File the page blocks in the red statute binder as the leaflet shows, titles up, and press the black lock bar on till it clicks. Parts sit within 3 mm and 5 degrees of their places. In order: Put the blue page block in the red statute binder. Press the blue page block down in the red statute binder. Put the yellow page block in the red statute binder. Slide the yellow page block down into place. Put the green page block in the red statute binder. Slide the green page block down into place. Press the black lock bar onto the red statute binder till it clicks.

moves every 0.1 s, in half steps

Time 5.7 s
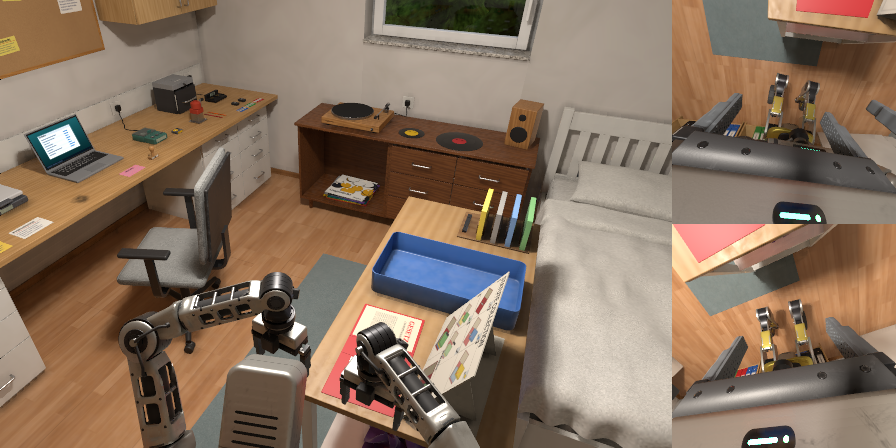C534 R523720401500600500586500449110e557680339 L474710423500600500586500449110e407680417

hold
R500496500 L500496500
R500488500e500488500 L500488500e500488500
R500476500e500474500 L500476500e500474500
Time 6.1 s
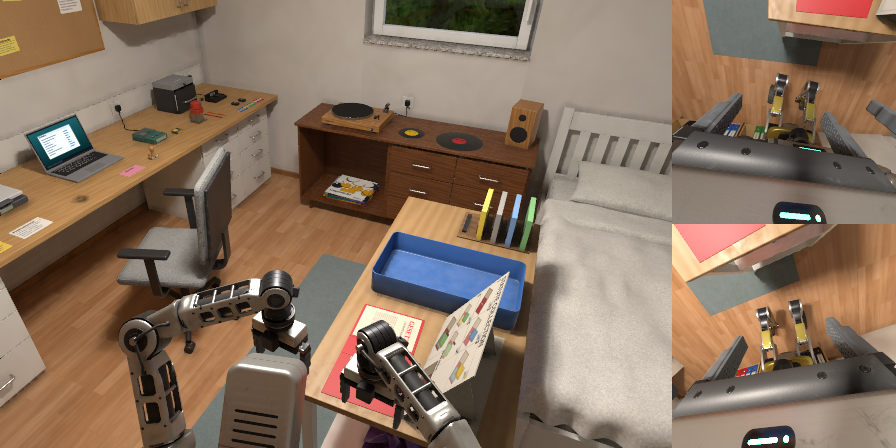C534 R523718401500600500586500449110e557680339 L474708423500600500586500449110e407679417

R500464500e500462500 L500464500e500464500
R500454500e500460500 L500454500e502458501
R500448500e497456501 L500448500e503456499
R500452500e497458501 L500452500e503456499
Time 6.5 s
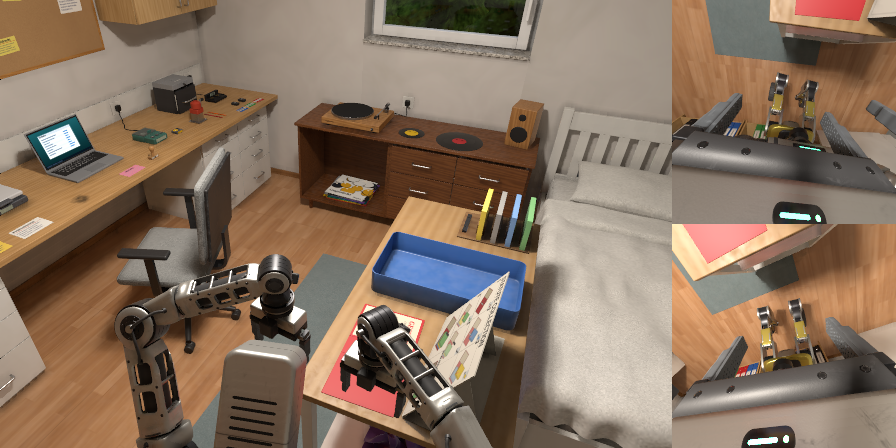C534 R523708401500600500586500449110e557671340 L474698424500600500586500449110e407670417

R500456500e500458500 L500458500e500458500
R500460500e500458500 L500460500e500458500
R500460500e500458500 L500458500e500458500
R500458500e500458500 L500458500e500458500
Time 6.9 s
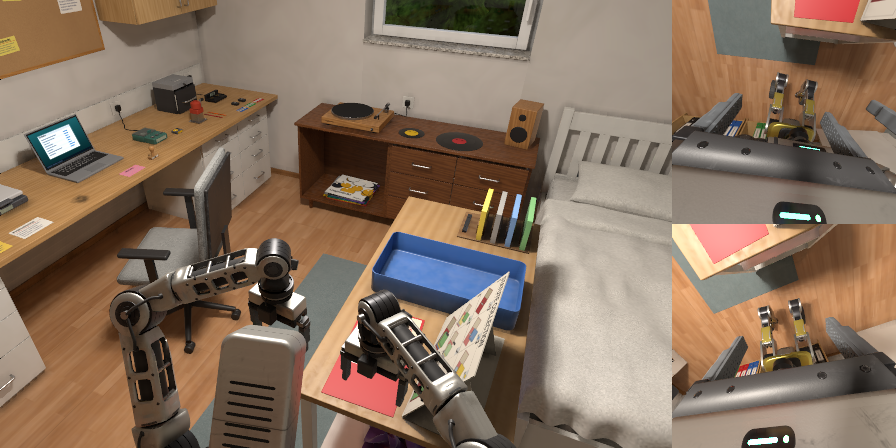C534 R523699401500600500586500449110e557662339 L474688424500600500586500449110e407661417

R500458500e500458500 L500458500e500458500
R500460500e500460500 L500460500e500458500
R500460500e500460500 L500460500e500460500
R500462500e500460500 L500462500e500460500
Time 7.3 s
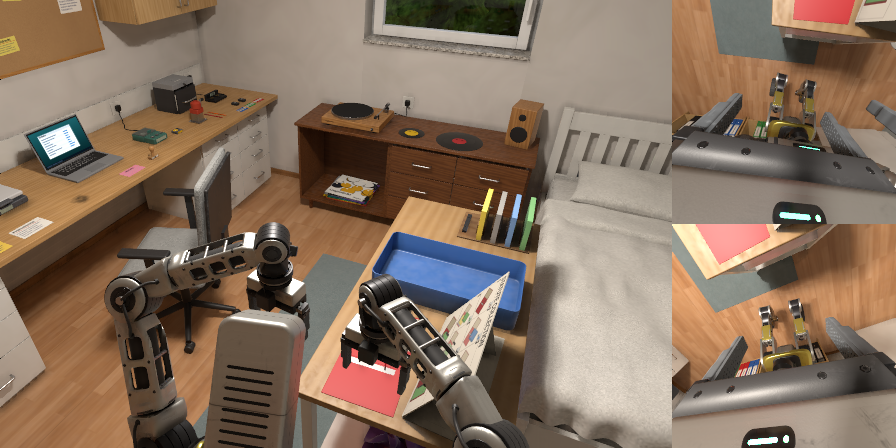C534 R523690401500600500586500449110e557652339 L474679423500600500586500449110e407652417

R500462500e500460500 L500462500e500460500
R500462500e502460501 L500462500e499460502
R500458500e500458500 L500460500e499460502
R500462500e500460500 L500462500e499460502
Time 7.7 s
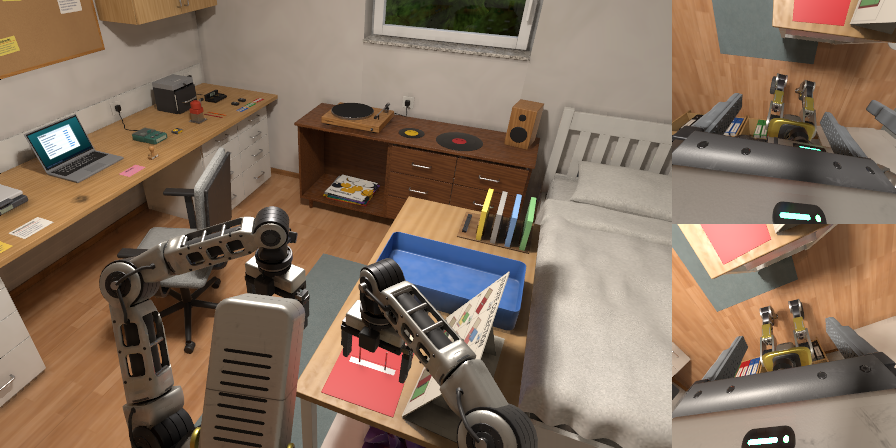C534 R523681401500600500586500449110e557644339 L474671423500600500586500449110e407643417

R500470500e503462499 L500470500e497462501
R500484500e504474499 L500482500e496474501
hold
hold
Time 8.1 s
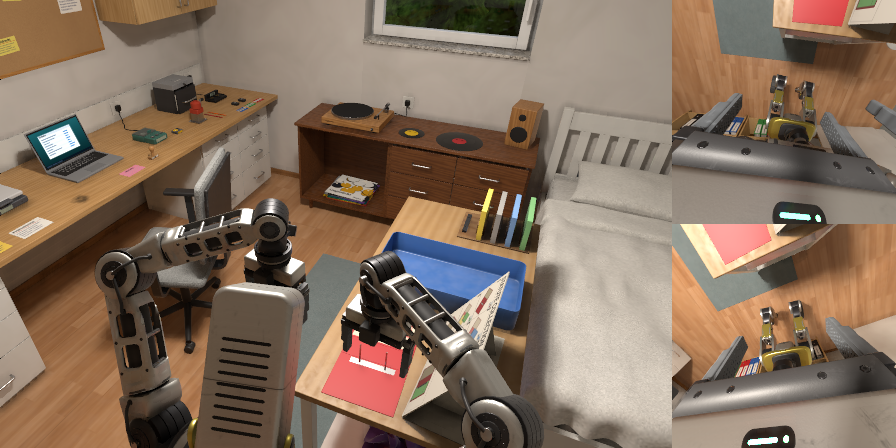C534 R523678401500600500586500449110e557638339 L474668423500600500586500449110e407638417

hold
hold
R500498500
B500500501
B500500505
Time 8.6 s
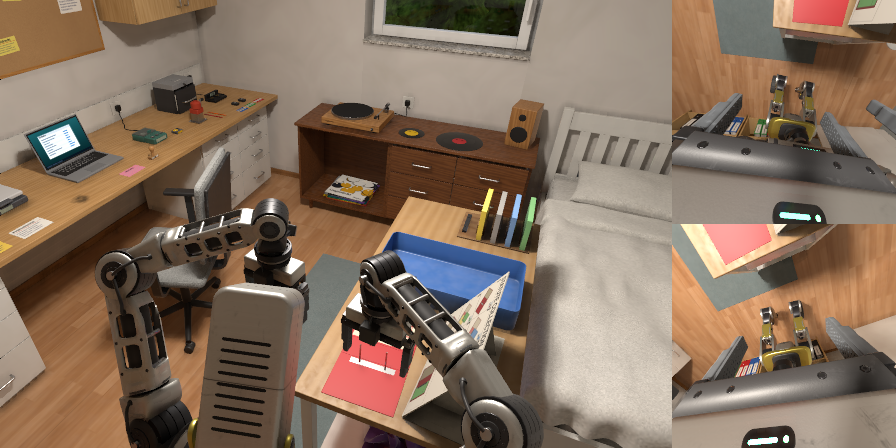C534 R522678401500600500586500449110e557638339 L474668423500600500586500449110e407638417

L500500500 B500500511
B500500518
B501500525
B501500532
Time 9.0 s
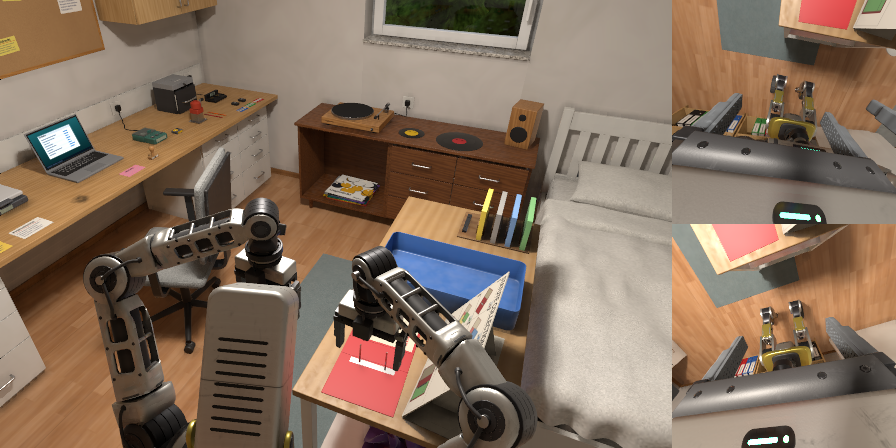C534 R519678405500600500589500455110e557638344 L469668424500600500589500455110e403638414

B501500538
B501500543
L498500499 B501500549
R497500501 B501500554
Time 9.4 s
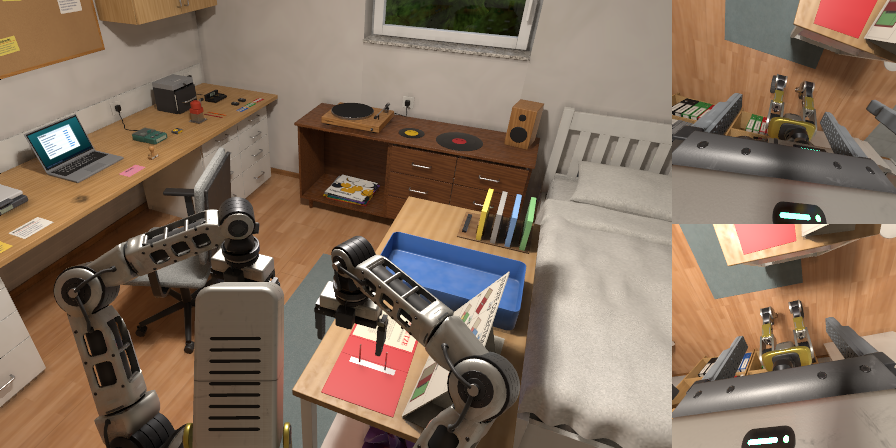C534 R509678412500600500595500468110e556638357 L457668424500600500595500468110e394638406

B501500559
B502500564
B502500569
B502500572
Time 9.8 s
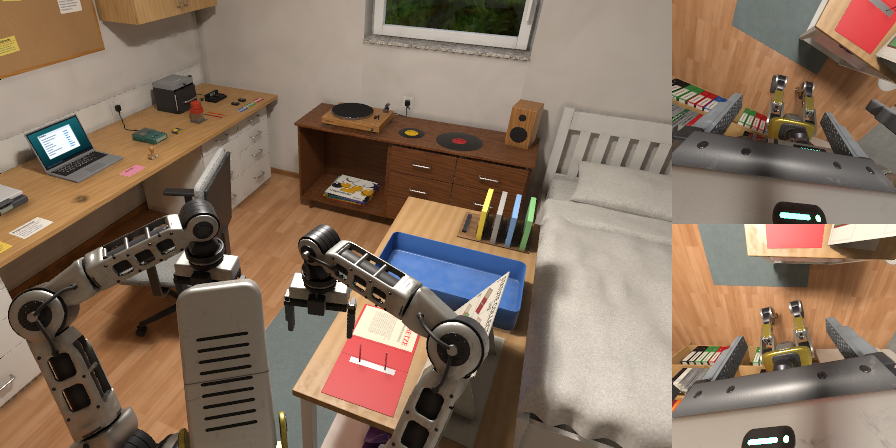C534 R494678420500600500599500487110e551638375 L440668422500600500599500487110e382638392

L498500499 B501500575
B501500578
B502500581
B502500582
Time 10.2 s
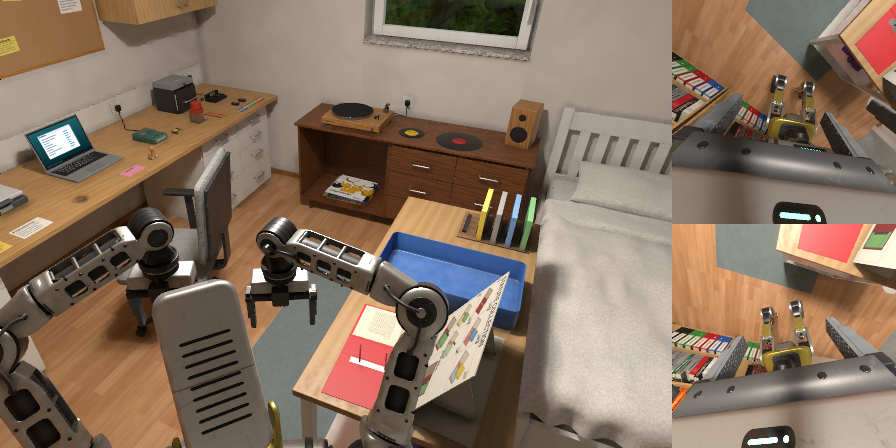C534 R474678426500600500599500511110e540638395 L421668414500600500599500511110e372638372

B502501583
B502501584
B502500585
B502500584
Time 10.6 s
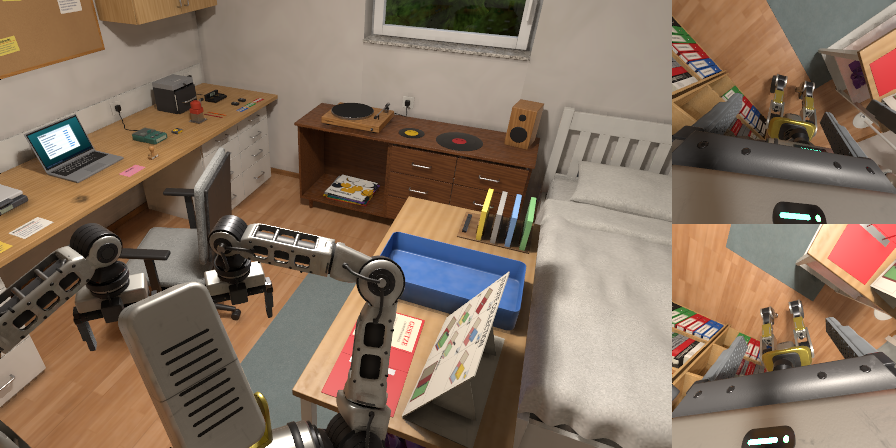C534 R451678426500600500593500536110e523638413 L404668402500600500593500536110e367638348

B502500583
B502500581
B501500579
B501500577
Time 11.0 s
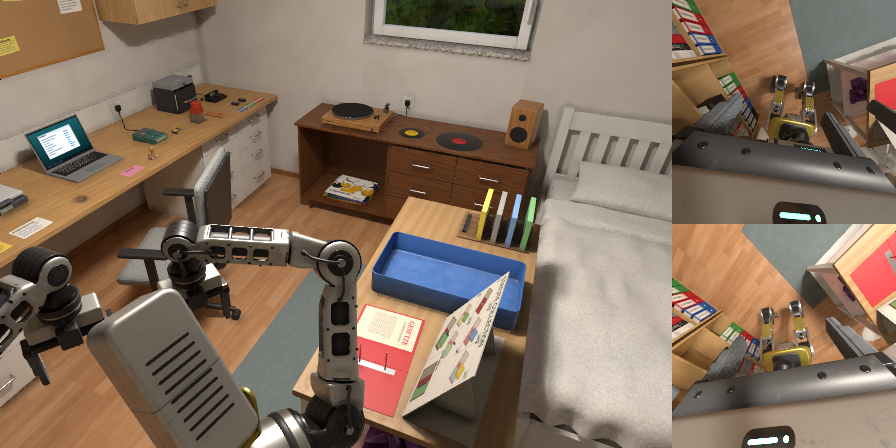C534 R431678421500600500582500558110e504638426 L391668386500600500582500558110e368638325

B502500574
B502500570
R499500502 B501500566
B501500562
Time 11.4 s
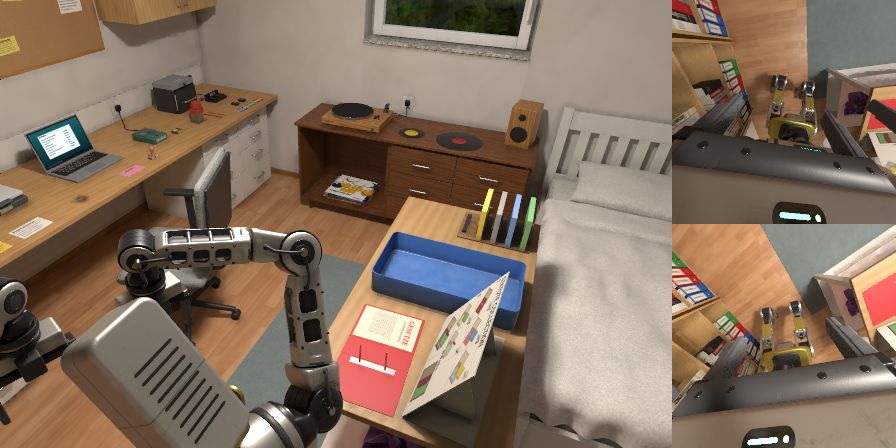C534 R415678413500600500568500574110e484638433 L383668370500600500568500574110e374638305

B501500557
B502500552
B501500546
B501500540
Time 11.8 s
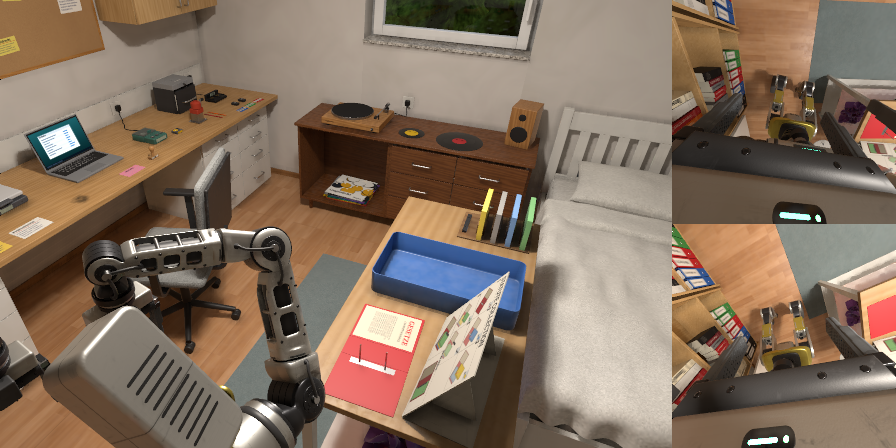C534 R404678405500600500556500583110e469638436 L379668358500600500556500583110e380638291

B501500534
R502500501 B501500528
L499500502 B500500522
B500500515
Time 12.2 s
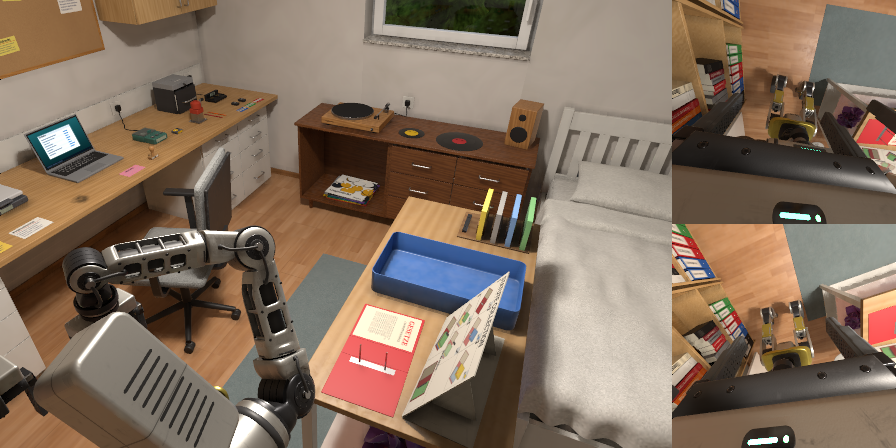C534 R399678400500600500549500587110e460638436 L378668351500600500549500587110e385638284

R502498501 L501498503 B500500508
B501500502
R499500502 B505500496
B510500490
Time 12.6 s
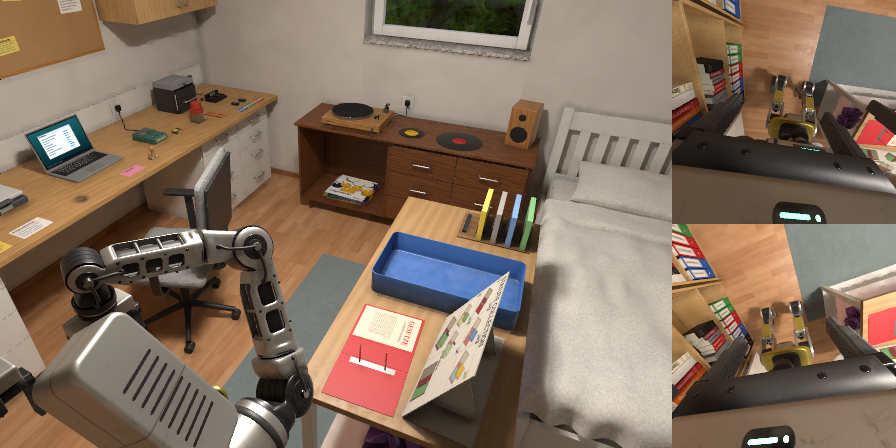C534 R398678401500600500549500587110e459638437 L377667352500600500549500587110e385638284

B515500485
L497502501 B521500481
B526500476
B531499471
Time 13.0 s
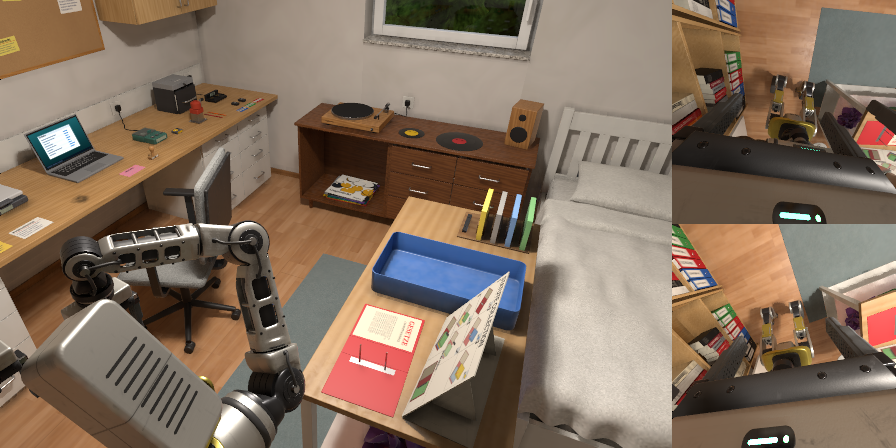C534 R394678410500600500554500584110e457638441 L369668362500600500554500584110e374638293

B536499466
R501500503 B541499462
L499500502 B546498457
L499500502 B550498453
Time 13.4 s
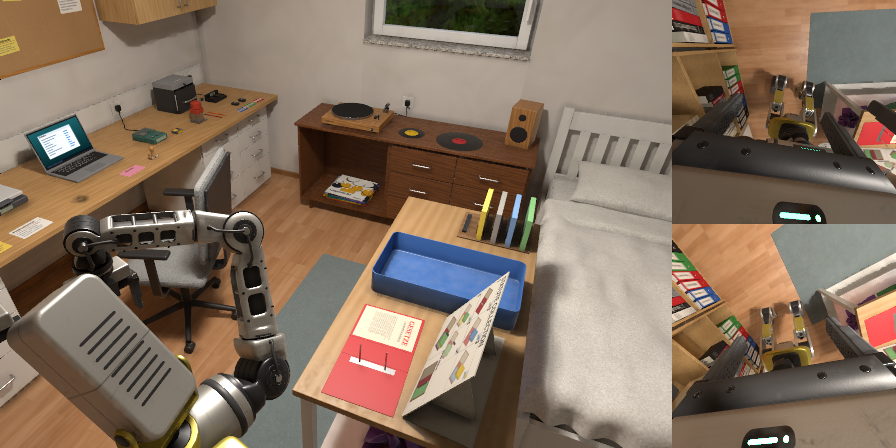C534 R387678428500600500564500577110e453638451 L356667383500600500564500577110e354638313

B553497450
B557497447
B560497443
B563497440
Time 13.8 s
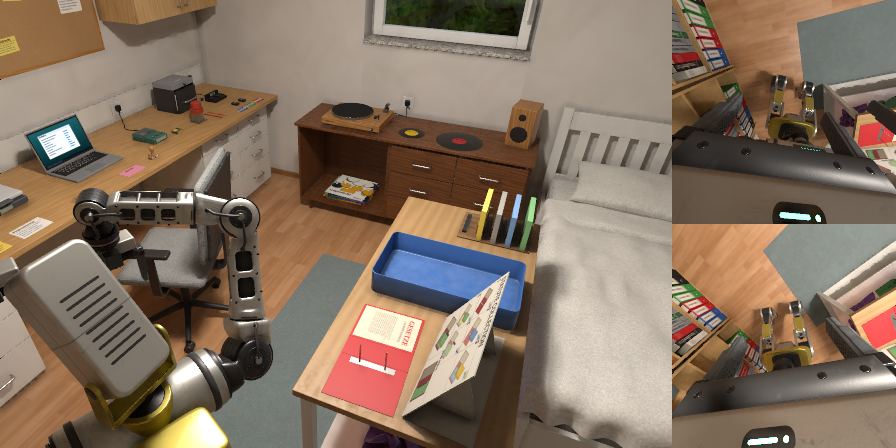C534 R381678453500600500576500565110e450638464 L343668415500600500576500565110e330638345

B566496438
B568496436
L501500503 B570496434
B572495432
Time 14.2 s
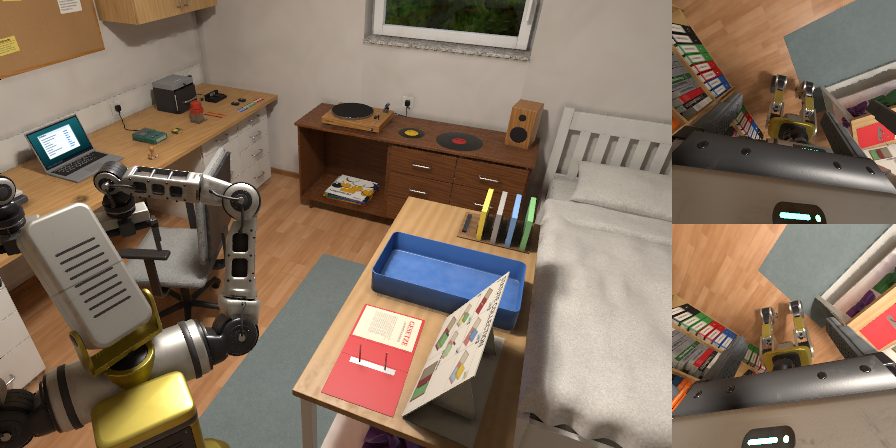C534 R379678484500600500587500549110e450638481 L335667454500600500587500549110e309638387

B573495432
B573495431
B573496431
B573496430
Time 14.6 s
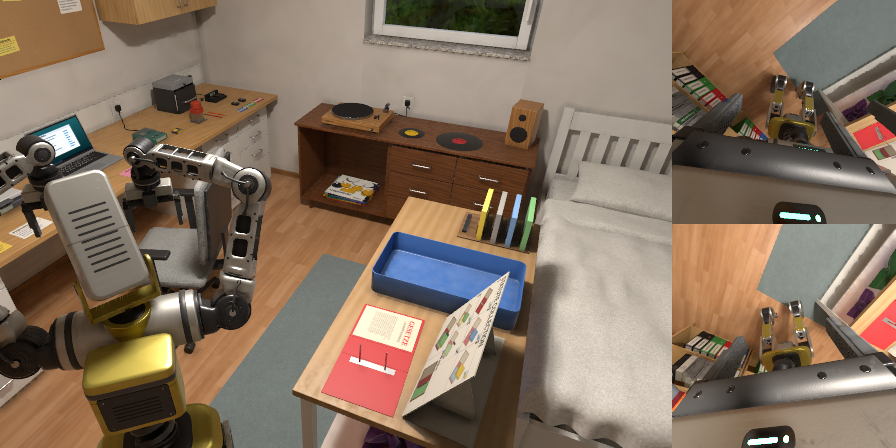C534 R384678517500600500596500529110e452638499 L335667497500600500596500529110e295638437

B573495431
B572495432
B571496434
B569496435
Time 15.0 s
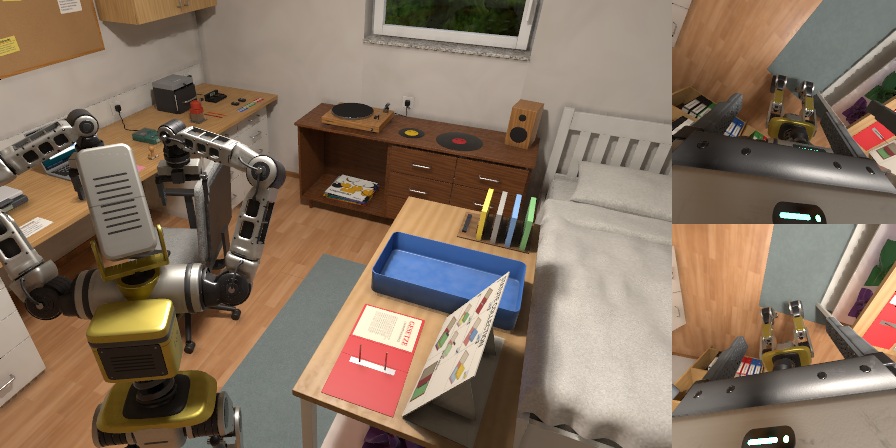C534 R396678548500600500600500509110e459638516 L343668538500600500600500509110e292638488

B567496437
B564496439
B561497442
R501500498 B558497445
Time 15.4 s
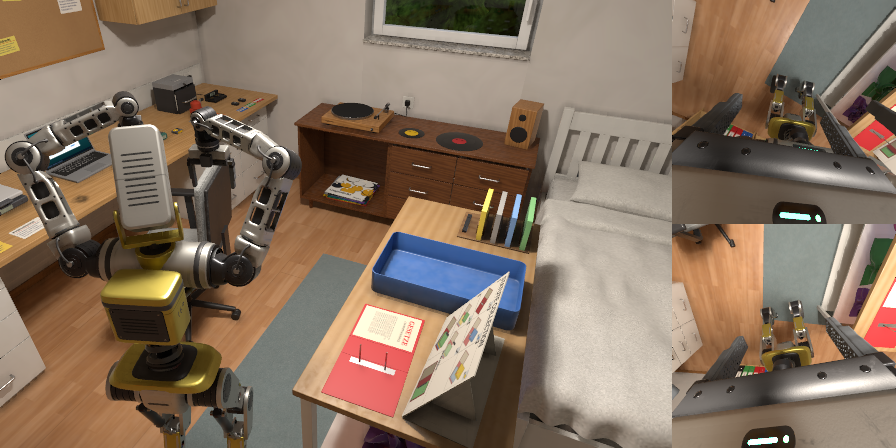C534 R411678572500600500600500491110e468638530 L358668572500600500600500491110e298638533

B555497448
B551498452
B547499456
B542499460
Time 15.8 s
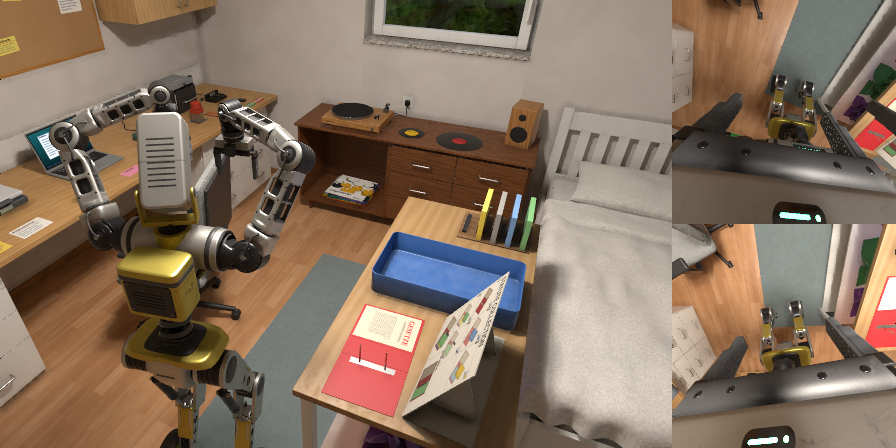C534 R426678589500600500597500476110e476638539 L373668597500600500597500476110e309638568

B538499465
B533499469
B528499474
B523499478
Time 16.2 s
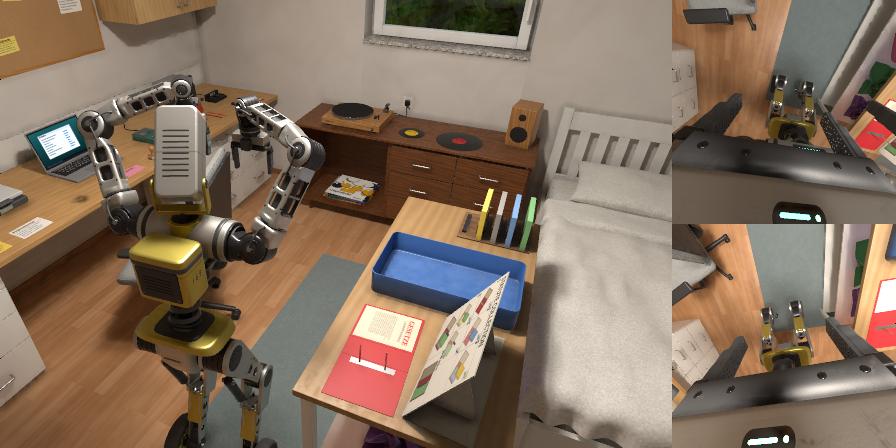C534 R437678599500600500595500468110e483638545 L385668611500600500595500468110e319638589

B517500483
R498500499 L498500499 B512500489
B506500494
B503500498
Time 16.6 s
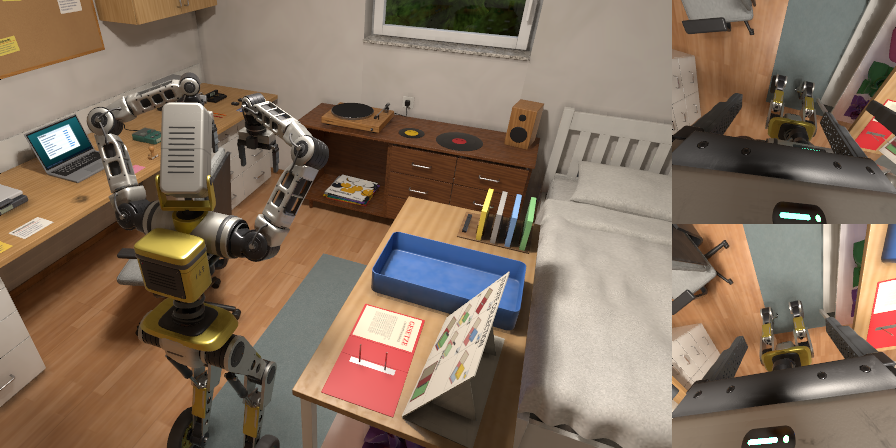C534 R441678602500600500594500465110e485638547 L389668616500600500594500465110e324638597

B505500500
B512500500
B519500500
B526500500
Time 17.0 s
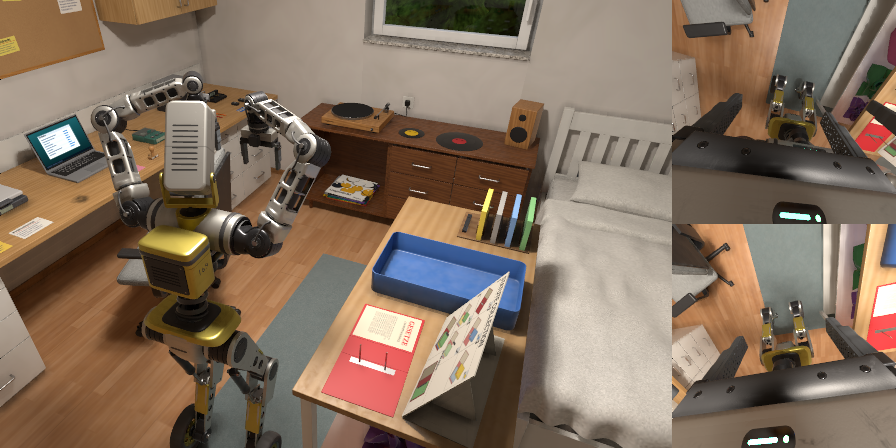C534 R442678607500600500594500465110e487638551 L391668621500600500594500465110e325638602

B532500500
B538500500
B544500500
B549500500
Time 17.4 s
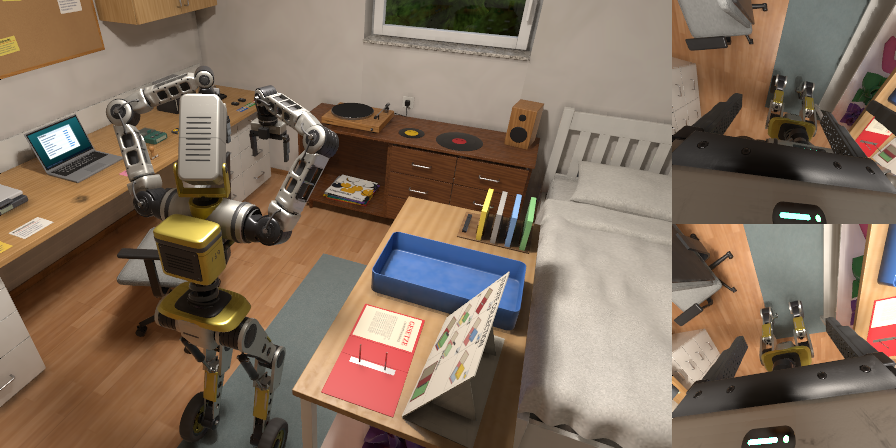C534 R449678623500600500594500465110e493638566 L397667637500600500594500465110e331638617

B553500500
B557500500
L500500500 B561500500
B565500500
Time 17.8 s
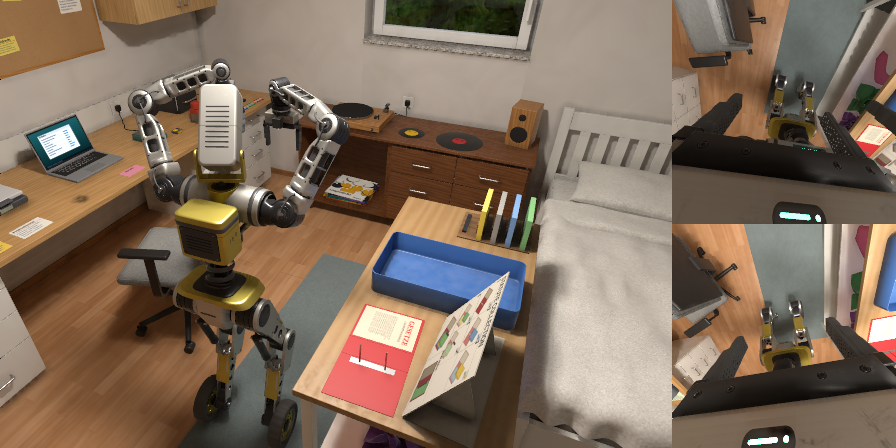C534 R458678647500600500594500465110e501638590 L406667661500600500594500465110e340638640

B568500500
B570500500
B571500499
B572500499
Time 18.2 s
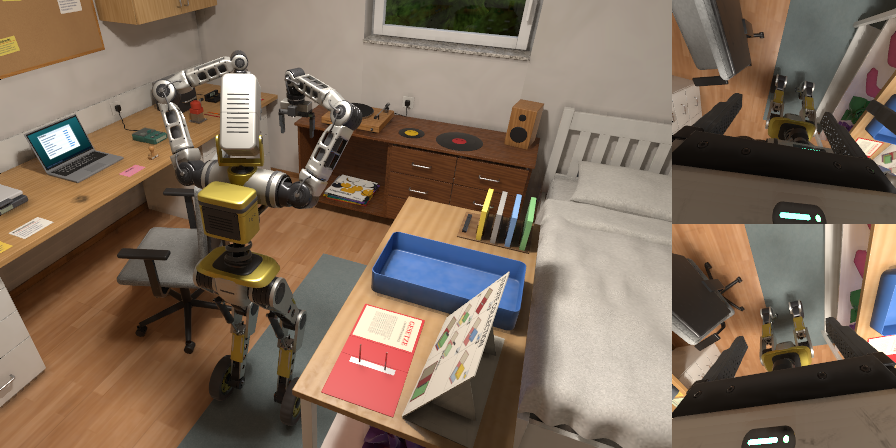C534 R469678676500600500594500465110e512638618 L417667690500600500594500465110e350638669

B572500500
B572500500
B571500500
B569500500
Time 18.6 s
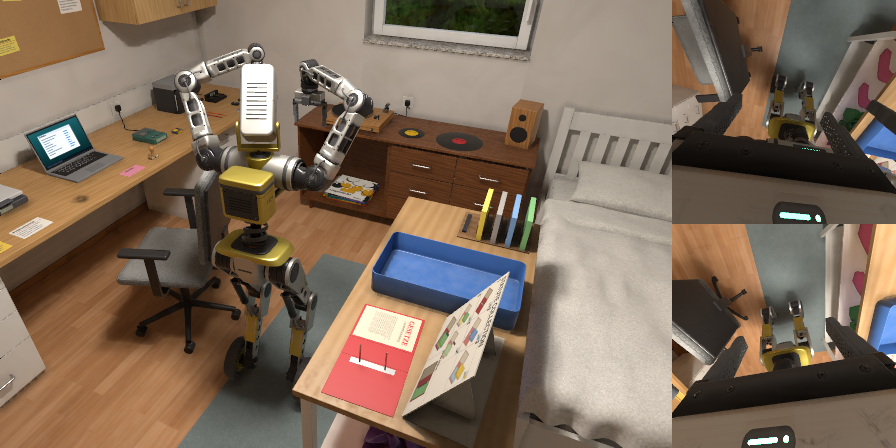C534 R480678706500600500594500465110e523638648 L428668720500600500594500465110e362638698

B567500500
B565500500
B561500500
B557500500
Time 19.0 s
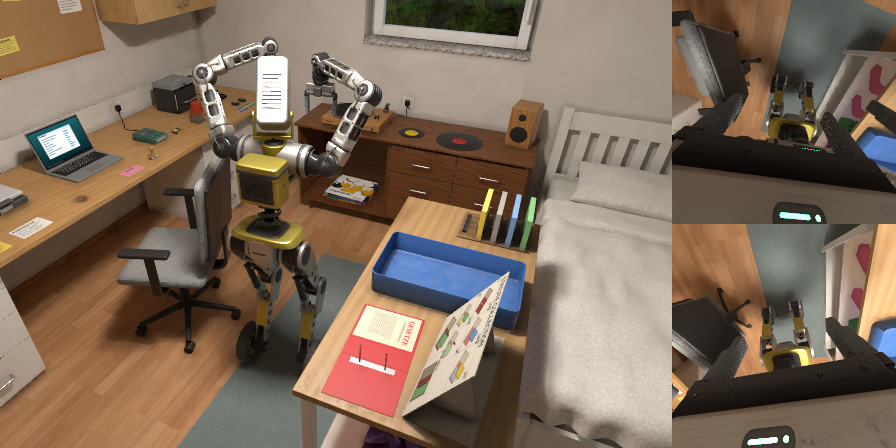C534 R490678732500600500594500465110e533638674 L438668746500600500594500465110e372638725

B553500500
B548500500
B543500500
B537500500
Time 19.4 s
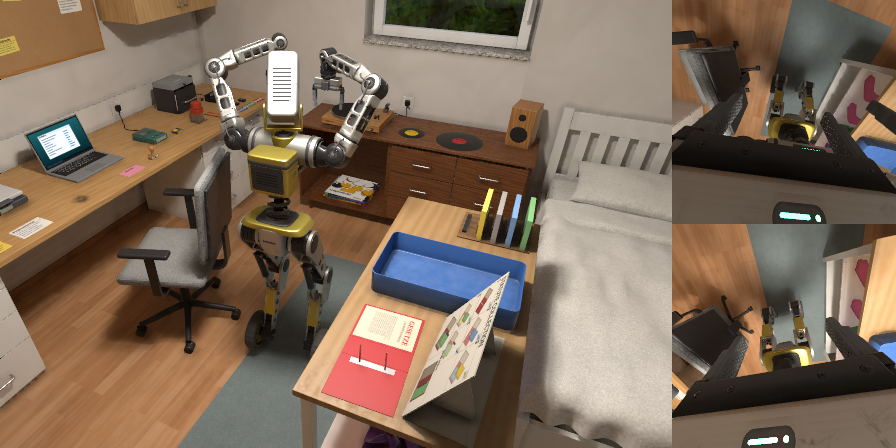C534 R497678751500600500594500465110e541638694 L445668765500600500594500465110e379638745

B531500500
B525500500
B519500500
B512500500
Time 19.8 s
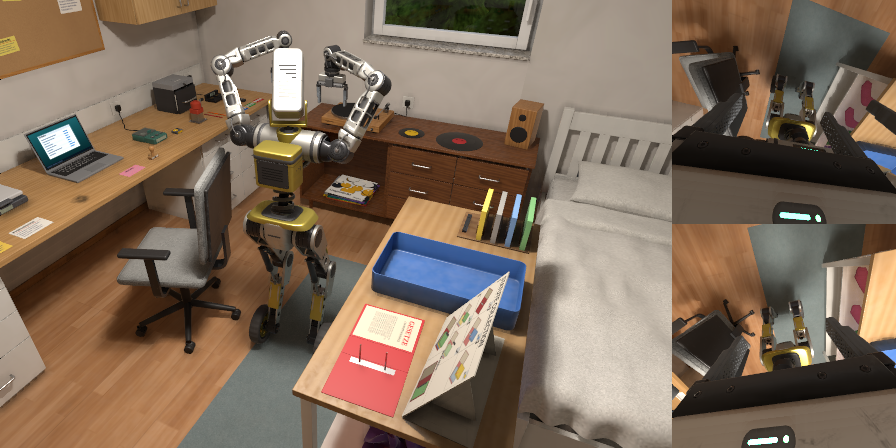C534 R500678761500600500594500465110e545638705 L449668774500600500594500465110e383638756

B506500500
hold
hold
hold
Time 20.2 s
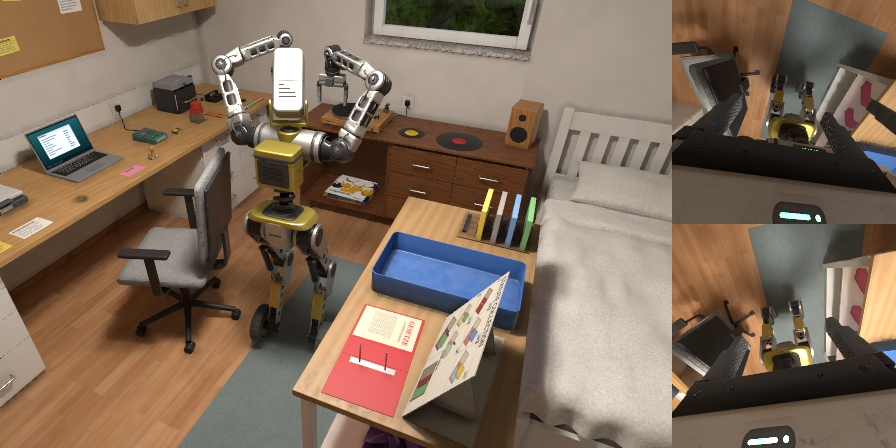C534 R500678761500600500594500465110e545638707 L449668775500600500594500465110e384638757

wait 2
B503500498
B508500495
B515500491
B523500486
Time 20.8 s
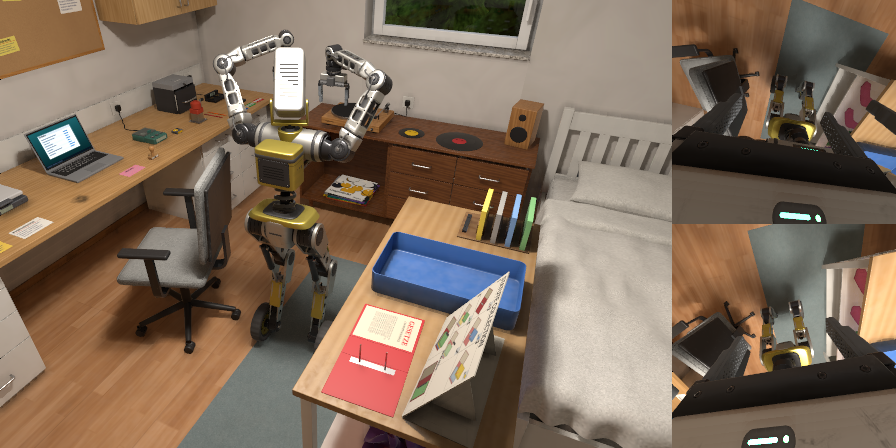C534 R502678763500600500593500463110e547638708 L451667778500600500593500464110e386638761

B530499482
B536499478
B541499475
B546499471
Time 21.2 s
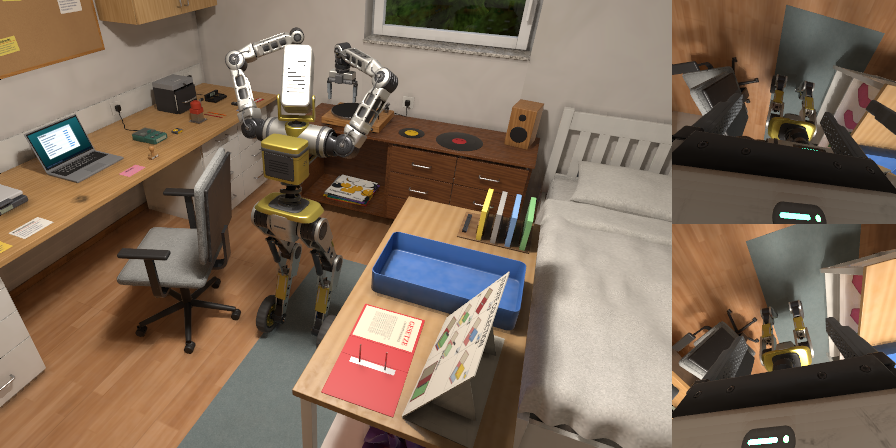C534 R513678774500600500591500458110e554638716 L463667792500600500591500458110e396638779

B552499468
B557498465
B561498463
B564498461
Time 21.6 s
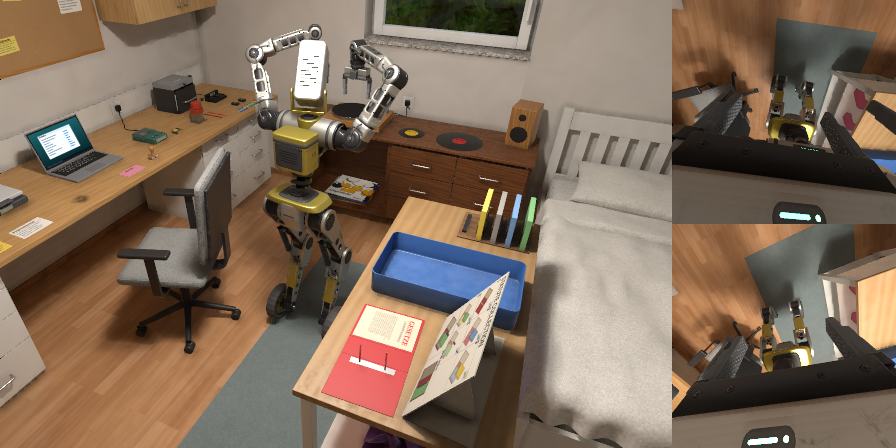C534 R531678790500600500586500448110e566638728 L483668813500600500586500448110e416638807

B567497459
L502500501 B569497457
R503500499 B571497456
B572497456
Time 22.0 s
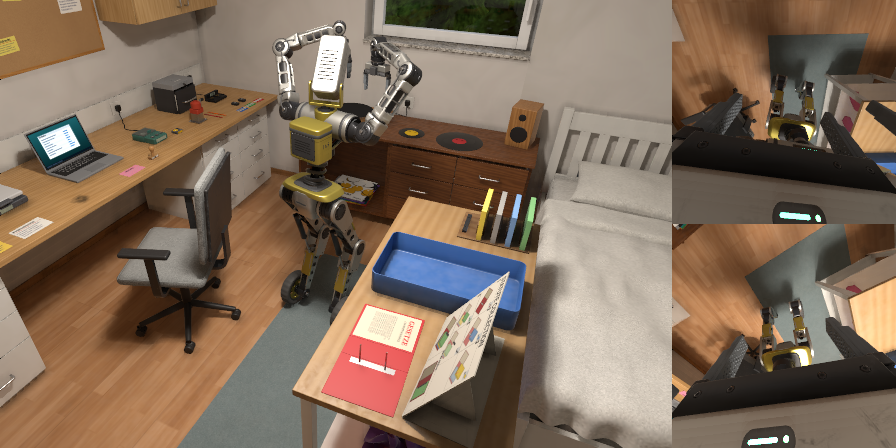C534 R556678806500600500578500438110e582638741 L512667835500600500578500438110e444638839

B572497456
B571497456
B570497456
B568497457
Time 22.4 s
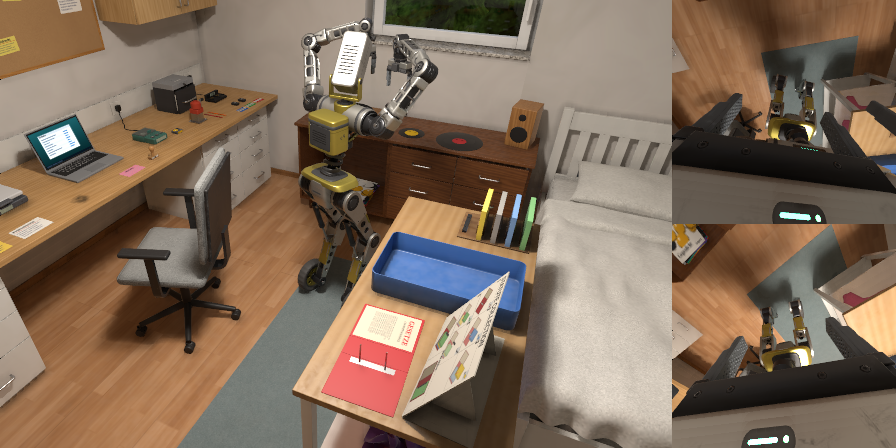C534 R584678820500600500569500428110e601638751 L544668855500600500569500428110e477638867

B566498459
B563498462
B560498464
B555498466
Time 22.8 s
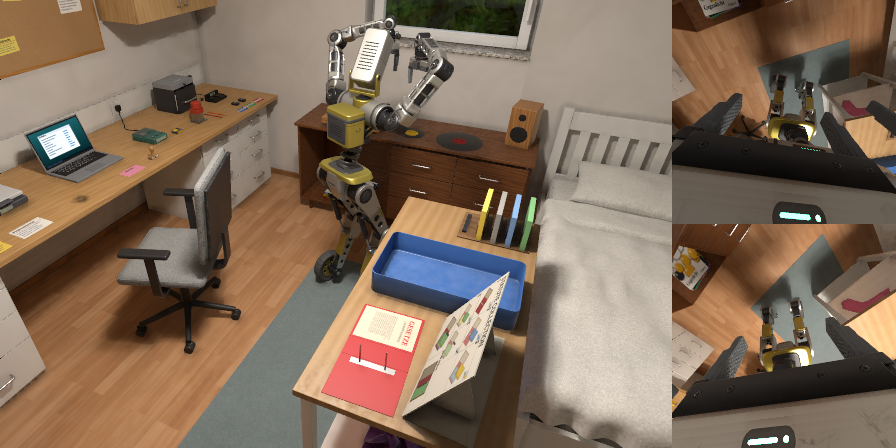C534 R610678829500600500560500420110e619638759 L574668869500600500560500420110e510638889

B550499469
B545499472
B539499476
B533499479
